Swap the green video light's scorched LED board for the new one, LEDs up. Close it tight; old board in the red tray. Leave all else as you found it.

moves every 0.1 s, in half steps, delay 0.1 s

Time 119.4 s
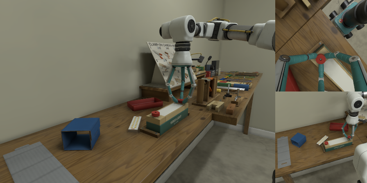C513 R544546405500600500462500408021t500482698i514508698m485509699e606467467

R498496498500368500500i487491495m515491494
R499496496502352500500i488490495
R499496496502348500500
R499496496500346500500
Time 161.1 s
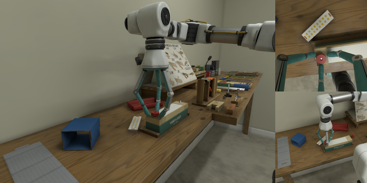C513 R512545370500600500600500506035t500476699i521512699m479512699e563473443

R501500496500654500500
R501498496500654500500
R501498496498654500500
R500498498500654500500
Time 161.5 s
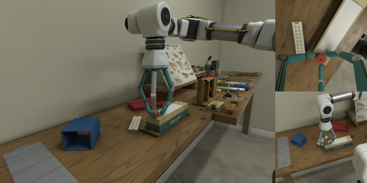C513 R513545370500600500568500426035t500476699i521512699m479512699e564469442

R500498498500654500500t500504500i496498500m504498500
R500498498500652498500e507468495
R499498496500626500500t500504500m504498500
R498498498500580500500t500504500i497498500m504497500
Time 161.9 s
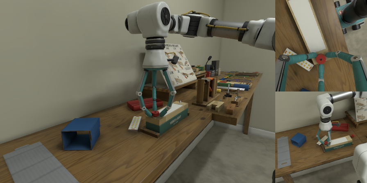C513 R513545370500600500486500401028t500480699i518510699m483510699e564465441

Rt500504500i497498500m504498500
Rt500499500i496498500
Rt500504499i495497499m505496498
Rt500512496i486492495m514491494
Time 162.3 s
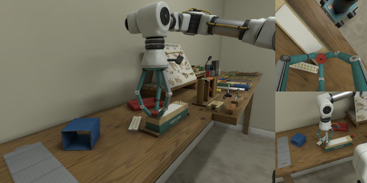C513 R512545370500600500462500407024t500481699i516509700m485509700e565462441

R500500498500492500500t500519493i478488490m522486490
R500500498500450500500t500519493i477487490m523486490
R501498496500402500500m522485490
R501498496500366500500i479486491
R500498498500352500500
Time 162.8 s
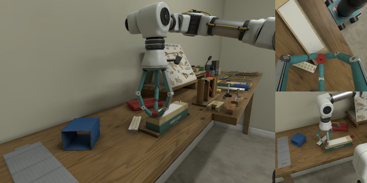C513 R513545370500600500485500401021t500483698i514510699m486509699e565464441

R500498498500348500500i480485491
R500498498500348500500
R500498498500348500500
R500498498500346500500
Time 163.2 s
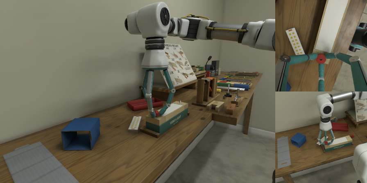C513 R513545370500600499565499424021t500483698i514509699m486509699e564469442

R501498496500346502500
R499498496500346502500
R499498496500346502500
R499498496502346502500
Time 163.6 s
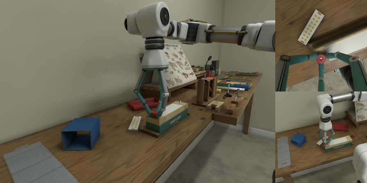C513 R513545370500600499600500503021t500483698i514509699m486509699e563473443

R499498496502346502500
R499498496500348500500
R499498496500348500500t500517494i480484490m522484490
R499498496500346500500e500512502
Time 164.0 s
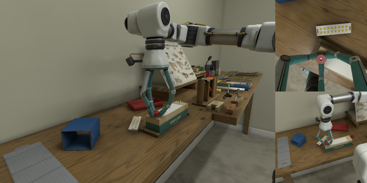C513 R513545370500600500569500573021t500483698i514510699m486509699e563477443

R499498496500346502500
R501498496500346500500
R501498496500346500500
R501498496500346500500
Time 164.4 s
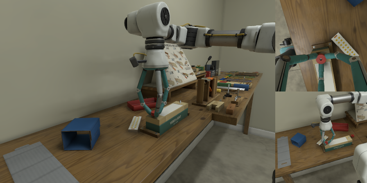C513 R513545370500600500476500597021t500483698i514509698m486508699e562479443

R501498496500346500500
R501500496500346500500t500513496i485488494m517488493
R501500496500346500500t500505499i495496498m506496498
R501498496500356500500t500499500i501500500m499500500
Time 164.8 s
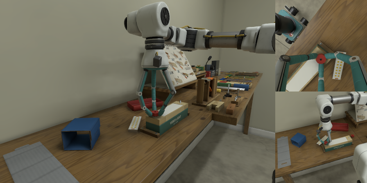C513 R512545370500600500409500542021t500483698i514509699m486508699e562481443

R501498496500396500500t500499500i501500500m499501500
R501500496500452500500t500498500i502500500m499501500
R500500498500528500500t500498500i502500500m499501500
R500500498500592500500t500497500i503501500m498502500
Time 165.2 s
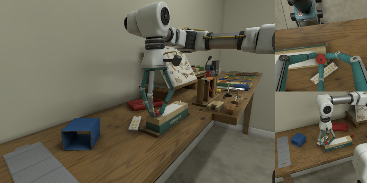C513 R512545370500600500402500481025t500481699i515511699m484509699e562483443

R500498498500632500500
R500498498500648500500t500499500e506482503
R500498498500652500500t500499500i502501500m498501500
R500498498500654500500t500499500m498501500
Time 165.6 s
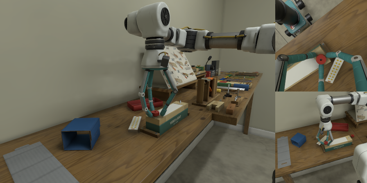C513 R513545370500600500408500540031t500478699i518512699m482511699e562482443

R501498496500654498500t500498500i502500500m498501500
R499498496500654500500
R499498496500652500500
R500498498500652500500
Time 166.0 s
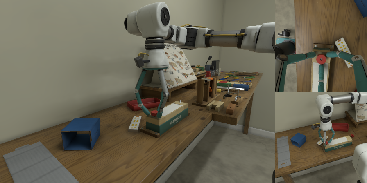C513 R513545370500600500473500596035t500476699i520512699m479512699e562479443

R500498498500652500500
R500500498500654500500
R501500496500654500500
R501498496500654498500
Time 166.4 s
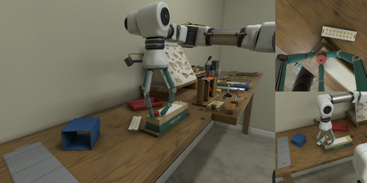C513 R512545370500600500558500582035t500476699i521512699m479512699e563477443

R500498498500654498500e502480498
R500498498500654498500
R500498498500652500500
R500498498500652500500
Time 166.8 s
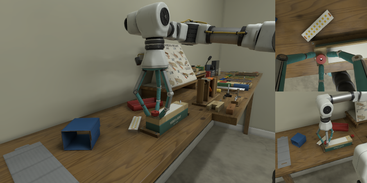C513 R513546370500600500600500506035t500476699i521512699m479512699e563473443

R501498496500652500500
R499498496500654498500
R501498496500654498500e505468495
R500500498500654498500t500501500i499499500m502498500
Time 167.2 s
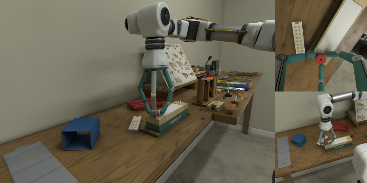C513 R513545370500600499568500427035t500476699i521512699m479512699e564470443

R500498498502654500500t500507500i497498500m504497500
R500500498500644500500t500509500
R498498498500604500500t500503500i497498500m504498500
Rt500498500i497498500m504498500
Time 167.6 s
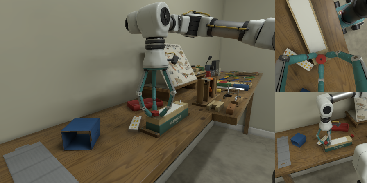C513 R513545370500600500496500400029t500480699i519511699m482510699e565464441

Rt500498500i497498500
R501498496i496498500m500499500
Rt500506498i494497498m507496497
Rt500509497i490495496m512494495
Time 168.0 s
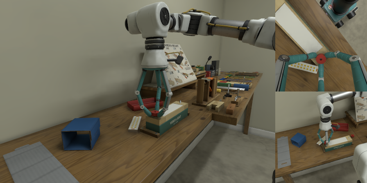C513 R512545370500600499463499407025t500479699i516508699m484509700e565463441

R500498498500474500500t500510498i489495496m513493496
R500498498502426500500t500511497i487493495m514492495
R501498496502384500500t500512497i484491494m517491494
R501498496500358500500i485490494
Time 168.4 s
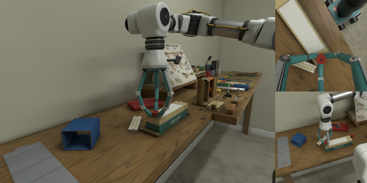C513 R513545370500600500485500401022t500482699i515509699m485508699e565464441

R501498496500350500500
R500498498500348500500t500512496i484489493m519492493
R501498496500346500500t500514495i482488492m522491491
R500498498500346500500t500516494i479486491m524490490
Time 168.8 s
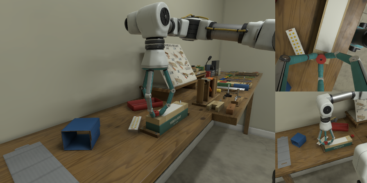C513 R513545370500600500556500417021t500482699i515509699m485507699e564469442

R500498498500346500500t500516494i478486490m525489489
R500496498500348502500m525489490
R500496498500348502500t500516495
R500496498500346502500
